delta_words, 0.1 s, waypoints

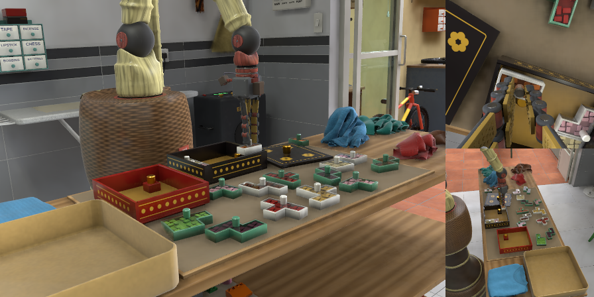R 64 289 1299, 0 100 1, -52 0 -86, 14. Base. Camera 398, -1 24 97, 100 4 0

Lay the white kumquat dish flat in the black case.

R right 2 down 18 tipaway 0 close 14 B500499500
